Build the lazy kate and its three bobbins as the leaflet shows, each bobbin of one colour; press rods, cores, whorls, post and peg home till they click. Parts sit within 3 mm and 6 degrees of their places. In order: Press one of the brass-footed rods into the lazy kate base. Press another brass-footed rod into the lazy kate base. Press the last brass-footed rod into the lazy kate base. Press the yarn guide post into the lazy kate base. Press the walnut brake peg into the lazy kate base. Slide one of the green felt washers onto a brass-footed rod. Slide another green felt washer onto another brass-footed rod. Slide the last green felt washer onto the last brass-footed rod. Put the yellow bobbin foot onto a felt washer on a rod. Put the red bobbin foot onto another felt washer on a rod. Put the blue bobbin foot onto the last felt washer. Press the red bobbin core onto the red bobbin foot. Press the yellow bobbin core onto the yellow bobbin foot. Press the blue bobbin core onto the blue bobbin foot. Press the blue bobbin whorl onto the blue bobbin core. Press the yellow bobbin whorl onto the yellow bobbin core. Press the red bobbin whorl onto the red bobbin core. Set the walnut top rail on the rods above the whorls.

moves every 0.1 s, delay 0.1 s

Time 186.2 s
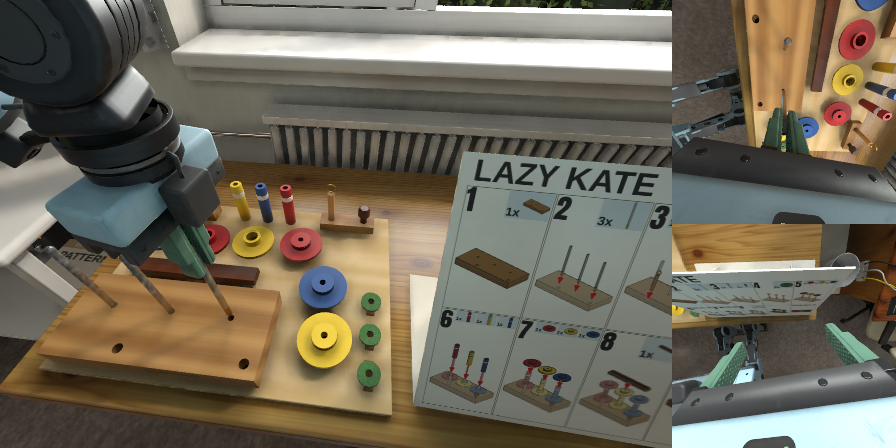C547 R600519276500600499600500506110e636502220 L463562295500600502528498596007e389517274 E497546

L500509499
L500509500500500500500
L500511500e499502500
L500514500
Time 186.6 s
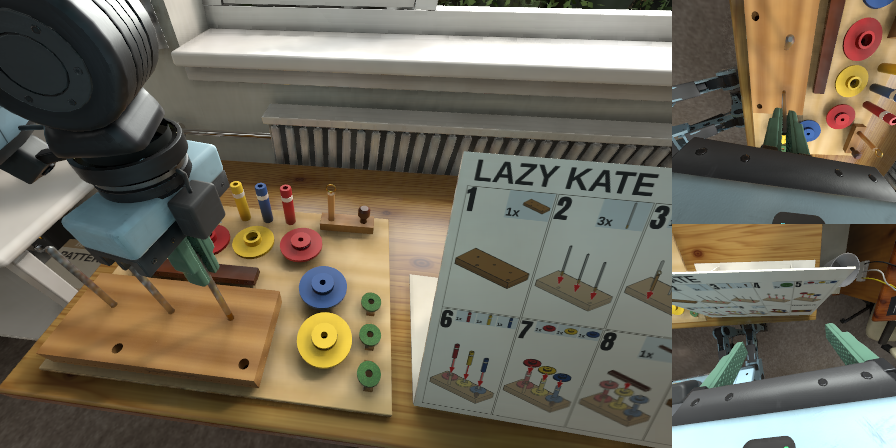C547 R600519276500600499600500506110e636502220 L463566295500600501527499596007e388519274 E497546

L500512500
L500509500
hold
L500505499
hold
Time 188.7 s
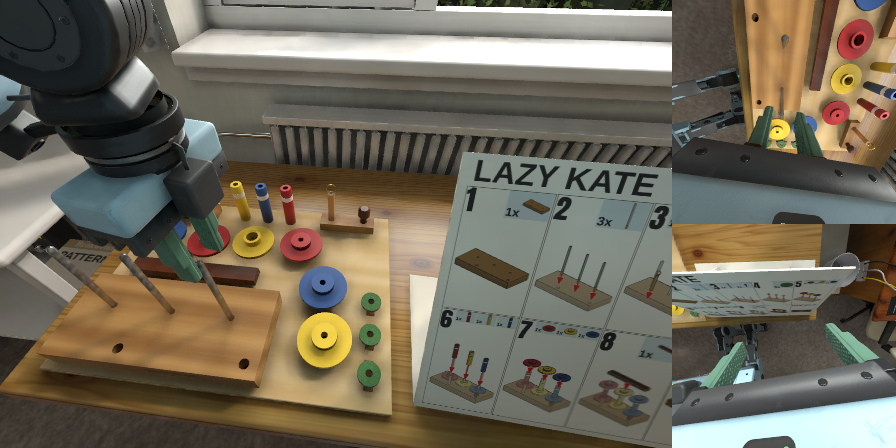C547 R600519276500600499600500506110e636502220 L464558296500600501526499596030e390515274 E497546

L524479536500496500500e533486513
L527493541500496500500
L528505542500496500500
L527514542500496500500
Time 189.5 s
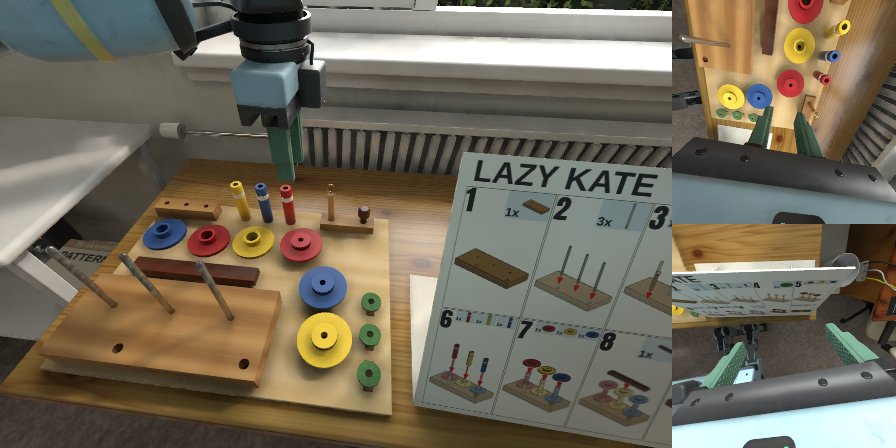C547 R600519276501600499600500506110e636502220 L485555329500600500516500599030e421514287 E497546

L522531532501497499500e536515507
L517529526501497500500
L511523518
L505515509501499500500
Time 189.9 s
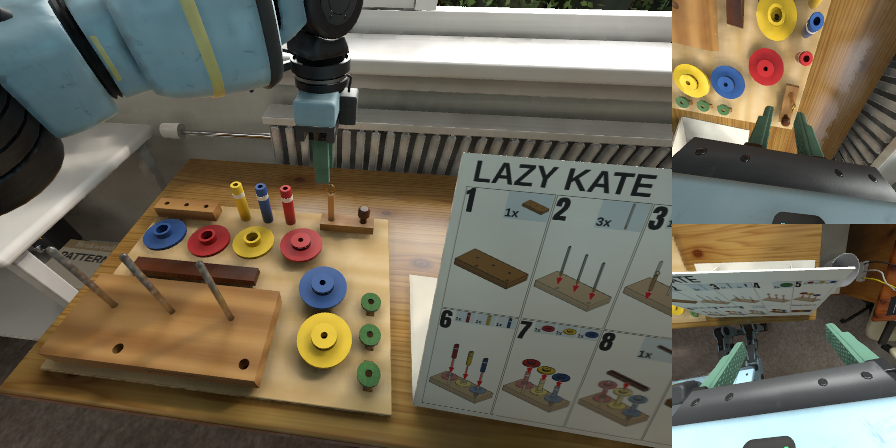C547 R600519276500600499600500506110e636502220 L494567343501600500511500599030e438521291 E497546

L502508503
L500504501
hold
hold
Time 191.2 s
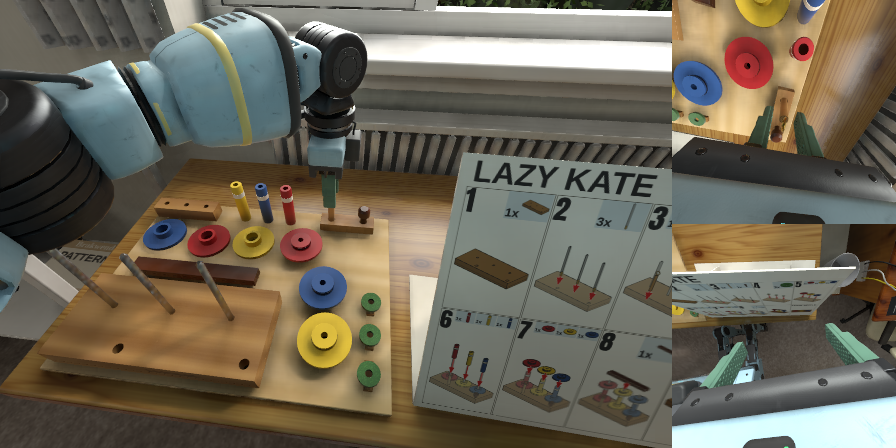C547 R600519276500600499600500506110e636502220 L496583347501600501510499599030e440530292 E497546

hold
hold
L500500500500499500470
hold
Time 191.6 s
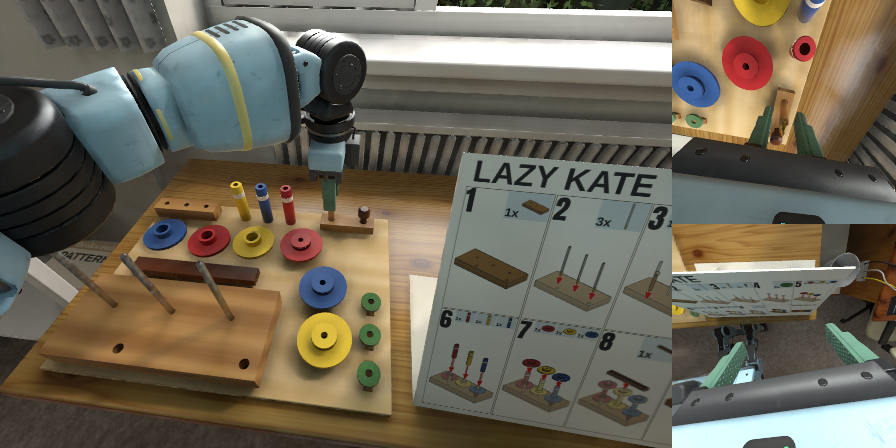C547 R600519276500600499600500506110e636502220 L496584347501600501510499599028e439531293 E497546

L500500500500500500500
hold
hold
L500496500
L500491500
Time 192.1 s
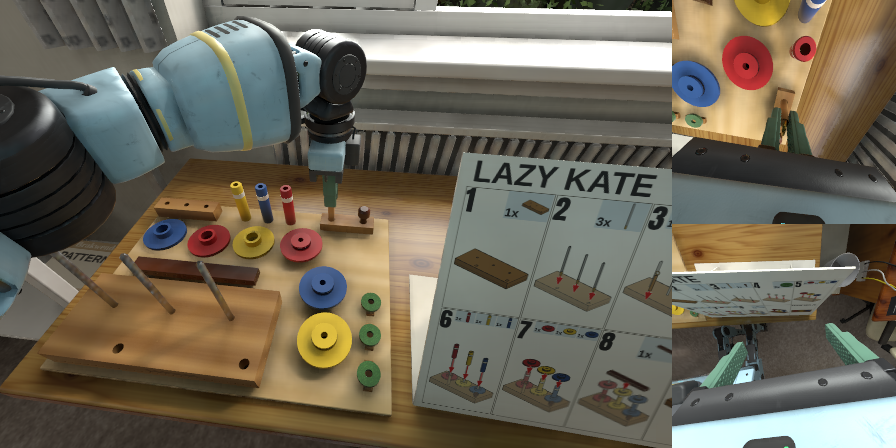C547 R600519276500600499600500506110e636502220 L496584347501600501510499600011e439531293 E497546

L500485500
L499480499e500487498
L494471494e492480497
L487463488
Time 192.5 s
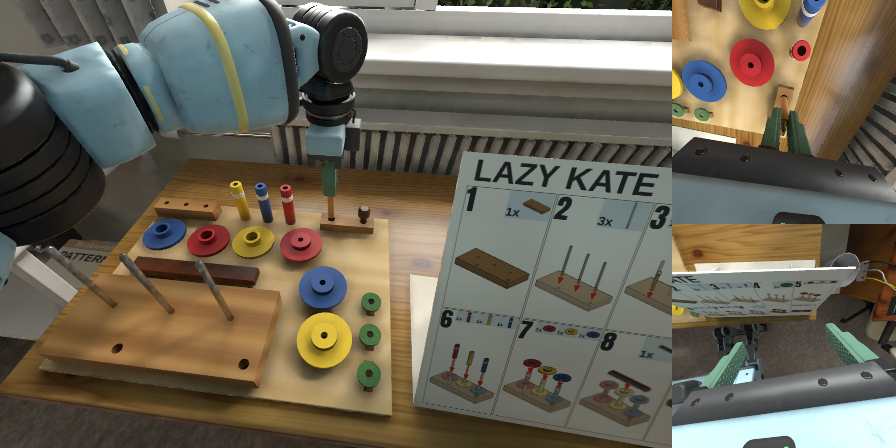C547 R600519276500600499600500506110e636501220 L495576346501600501510499600011e439527292 E497546

L480459482
L474461476
L469464473
L467467471
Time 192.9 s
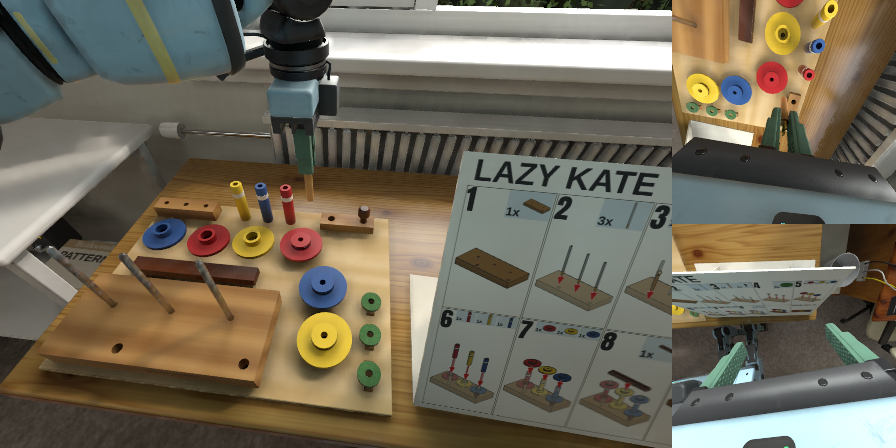C547 R600519276500600499600500506110e636502220 L486559337501600502510498599011e428518289 E497546

L466469469e459482484
L465472468e460482481
L464475467e460488480
L463478466
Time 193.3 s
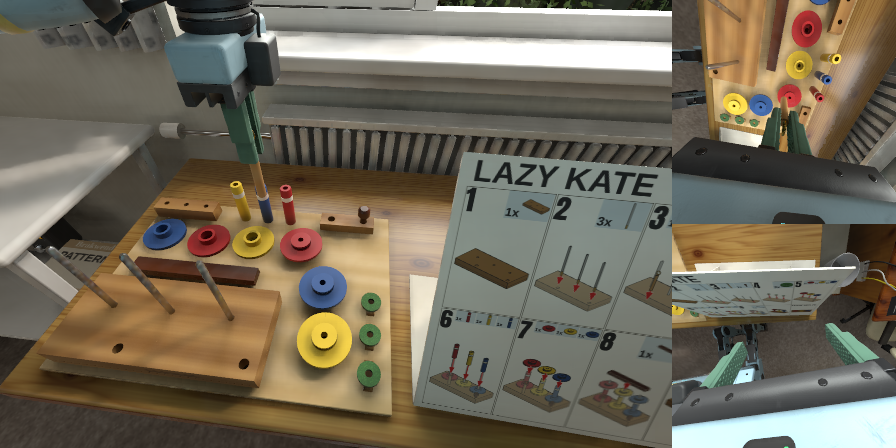C547 R600519276500600499600500506110e636502220 L471546323501600502510498599011e410510282 E497546

L462481465
L460485464
L460491463
L460497463
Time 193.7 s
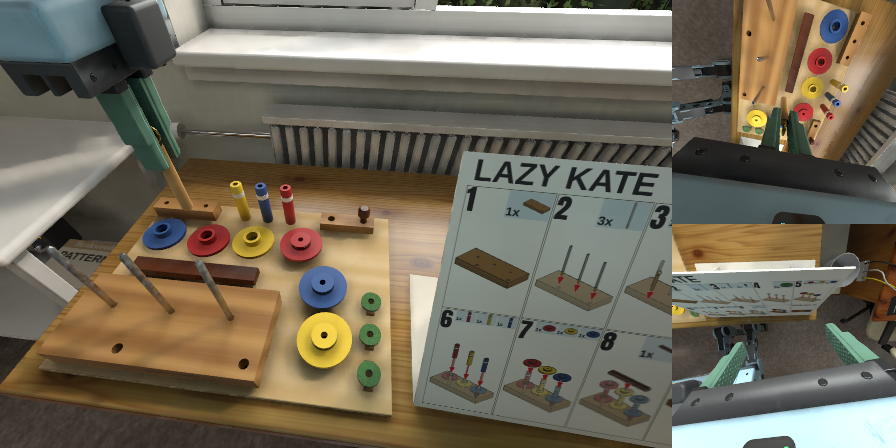C547 R600519276500600499600500506110e636502220 L454539308501600502510498599011e392508272 E497546

L460507464e460509467
L462517466
L467529470
L473540475
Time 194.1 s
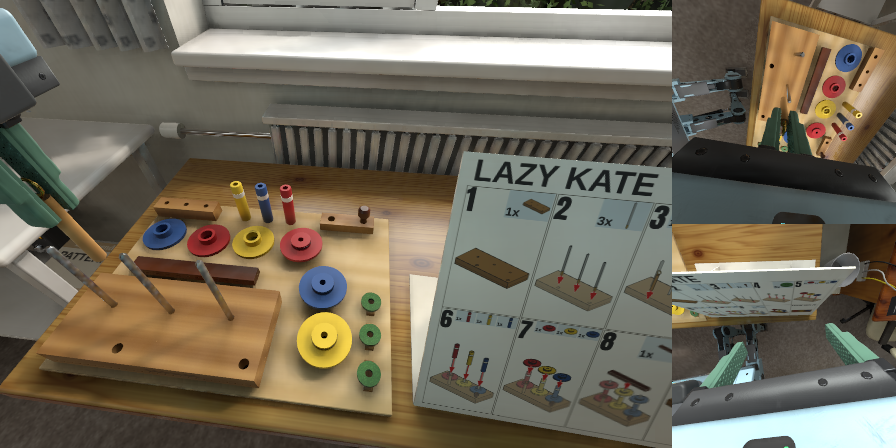C547 R600519276500600499600500506110e636502220 L438543292501600502510498599011e375512258 E497546

L481547482
L487550488
L493546493
L497539497e492514492
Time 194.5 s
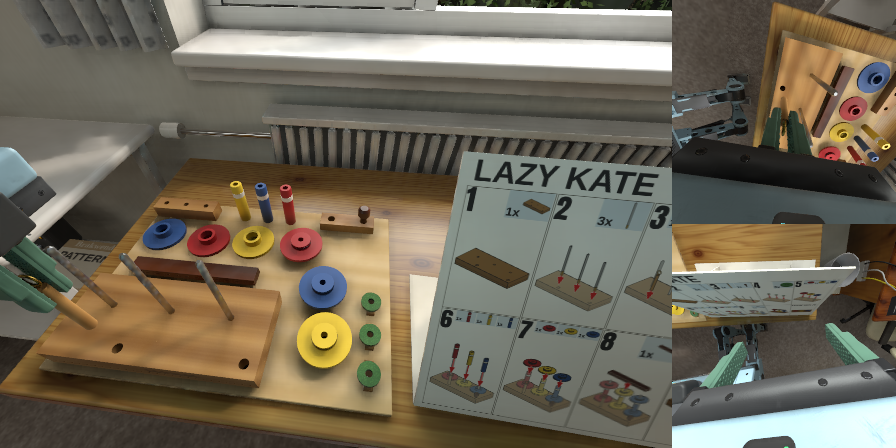C547 R600519276500600499600500506110e636502220 L430564285501600501510499600011e364524248 E497546

L499527499
L499514500
L500505500
L500501500
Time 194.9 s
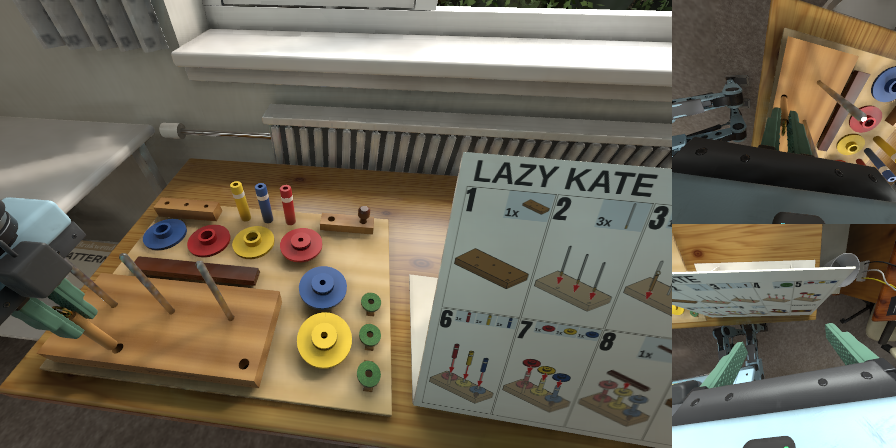C547 R600519276500600499600500506110e636502220 L429574284501600501510499600011e362529246 E497546

hold
L500500500
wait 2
L500504500
L500507500
L500509500
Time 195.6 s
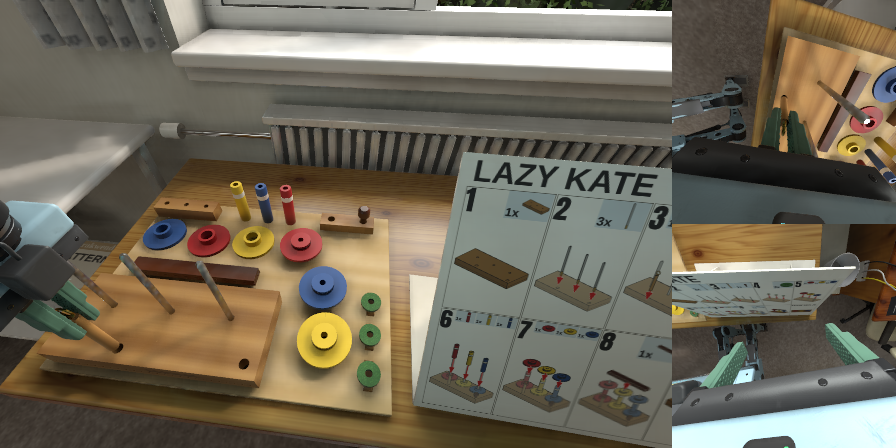C547 R600519276500600499600500506110e636502220 L430576284501600501510499600011e362529246 E497546

L500509500
L500511500
L500514500
L500513500
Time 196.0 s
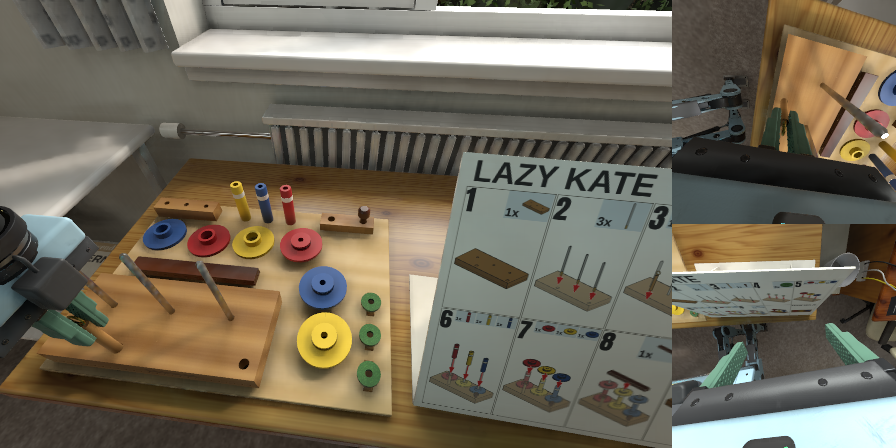C547 R600519276500600499600500506110e636502220 L430580284501600501510499600011e362531246 E497546

L500508500
L500505500
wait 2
L500502500
L500500500
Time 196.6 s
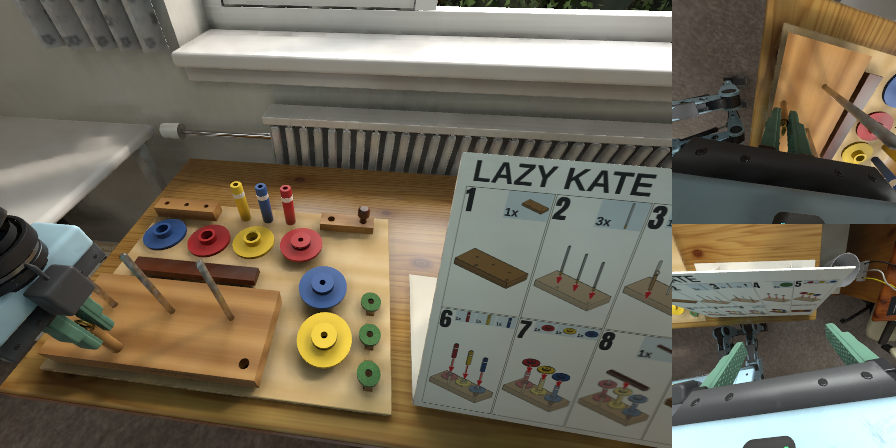C547 R600519276500600499600500506110e636502220 L430582285501600501510499600011e362532246 E497546

L500499500
hold
hold
L500499500500500500527
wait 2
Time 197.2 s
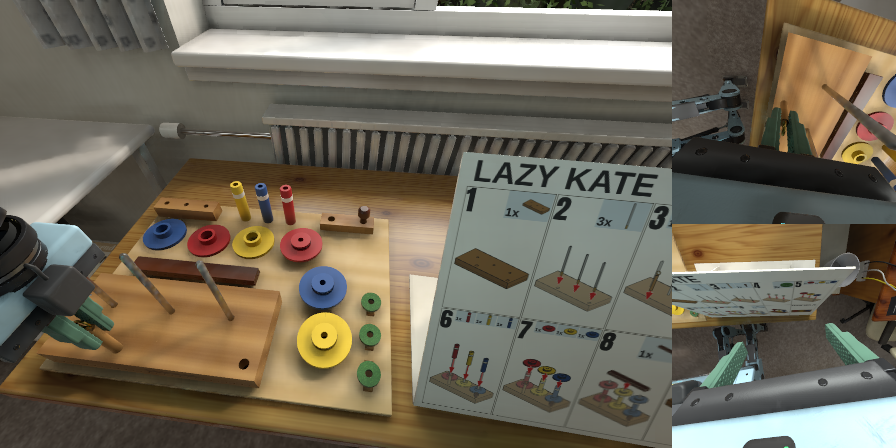C547 R600519276500600499600500506110e636502220 L430582284501600501510499600014e362532246 E497546

hold
hold
hold
L500495500
L500485500
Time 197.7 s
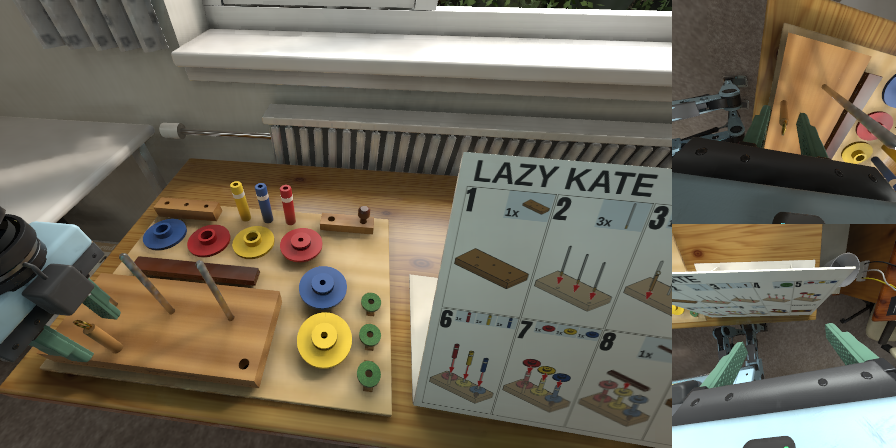C547 R600519276500600499600500506110e636502220 L430582284501600501510499600038e362532246 E497546

L502472502500501500500
L505459504501502500500e505482505
L510452507500502500500e510476511
L516451511500503500500e518473519
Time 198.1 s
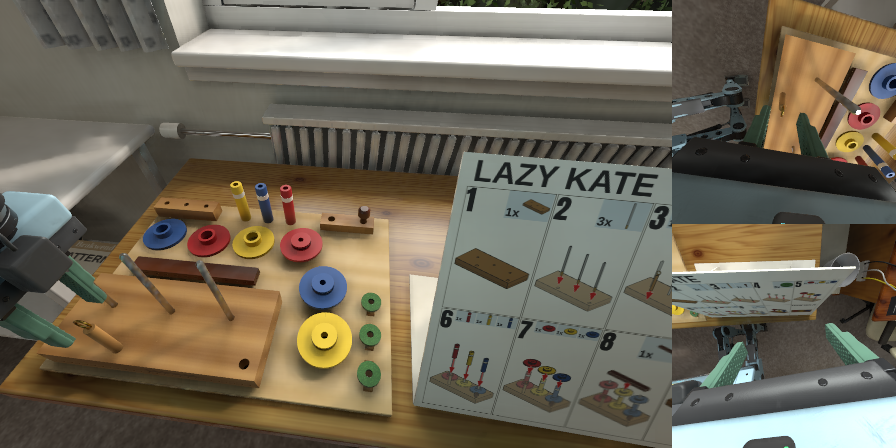C547 R600519276500600499600500506110e636502220 L431570285501600502511498599038e363527247 E497546

L524458517500504500500
L531466523500504500500
L537476528499504500500
L541487530500505500500
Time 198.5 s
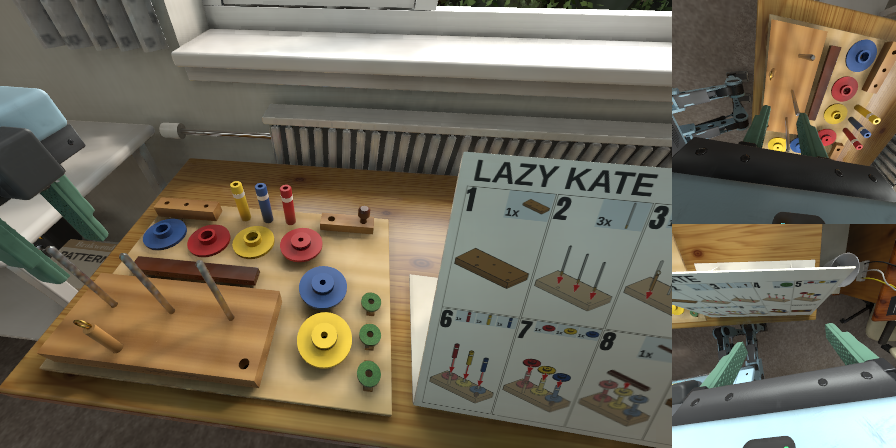C547 R600519276500600499600500506110e636502220 L440551292501600502516498599038e373517258 E497546

L543497531500505500500
L543504531500504500500e541493530
L543510531501504500500e540498527
L542514531501504500500e540503525
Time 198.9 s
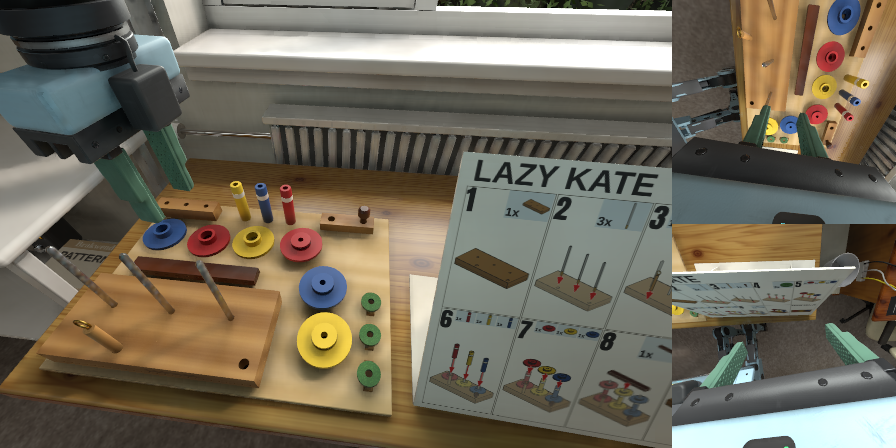C547 R600519276501600499600500506110e636502220 L459548306501600500523500597038e391512273 E497546

L541519531501504499500e541505523
L540521530501504499500
L540523529501505500500
L539525529501504500500
